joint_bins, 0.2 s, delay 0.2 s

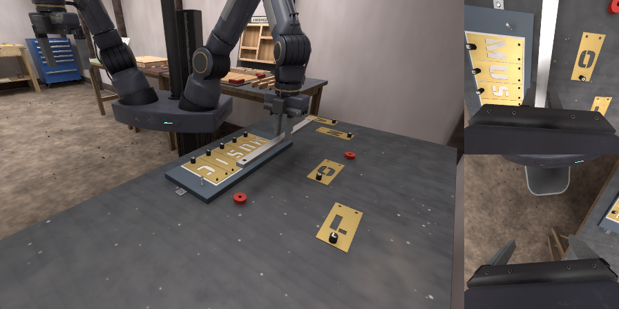R joints -34 14 -5 100 -17 76 34, 382 -98 279, 0 0 -100, 0 100 0, 110. L joints 67 14 23 109 -27 46 -53, 289 497 97, 0 0 -100, 41 91 0, 22. Torso joints 542. Base. Camera 920 524 372, -84 -24 -48, -27 96 0

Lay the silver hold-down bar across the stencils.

128 128 128 128 128 128 128 255 114 132 131 141 114 121 160 0 128 128 128 128
